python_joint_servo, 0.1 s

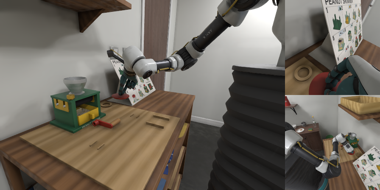R joints -14 50 108 9 -108 149, 290 -572 114, 27 -26 -93, -68 -73 0, 10, tips 15 28 124, 24 53 125, 6 53 125, -10 41 57, -22 41 52. Torso joints 449. Base. Camera 572 45 303, -53 -79 -29, -83 55 2
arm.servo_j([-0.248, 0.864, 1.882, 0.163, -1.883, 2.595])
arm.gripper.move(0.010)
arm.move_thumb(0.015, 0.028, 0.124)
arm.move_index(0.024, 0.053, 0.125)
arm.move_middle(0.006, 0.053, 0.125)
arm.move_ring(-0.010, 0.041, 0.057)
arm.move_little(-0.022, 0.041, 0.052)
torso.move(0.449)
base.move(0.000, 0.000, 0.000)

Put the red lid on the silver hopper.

arm.servo_j([-0.260, 0.923, 1.953, 0.191, -1.854, 2.520])
arm.gripper.move(0.000)
arm.move_thumb(0.017, 0.039, 0.121)
arm.move_index(0.022, 0.047, 0.123)
arm.move_middle(0.006, 0.049, 0.122)
arm.move_ring(-0.010, 0.042, 0.056)
arm.move_little(-0.022, 0.042, 0.051)
